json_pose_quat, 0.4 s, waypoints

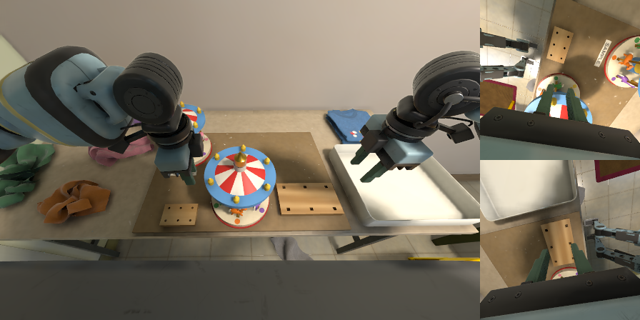R 404 -300 213, 0 0 -100, -100 -1 0, 43. L 387 117 216, 0 0 -100, 100 9 0, 26. Base. Head 0 51. Camera 177 -1 534, 62 0 -78, 0 -100 0
{"right": {"position": [0.404, -0.300, 0.213], "rotation": [0.001, 0.711, -0.703, 0.000], "gripper": 0.043}, "left": {"position": [0.387, 0.117, 0.216], "rotation": [0.002, 0.673, 0.739, 0.000], "gripper": 0.026}, "base": [0.000, 0.000, 0.000], "head": [0.000, 0.898]}

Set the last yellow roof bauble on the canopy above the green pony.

{"right": {"position": [0.403, -0.299, 0.213]}, "left": {"position": [0.390, 0.224, 0.198], "rotation": [0.001, 0.686, 0.728, -0.003]}}
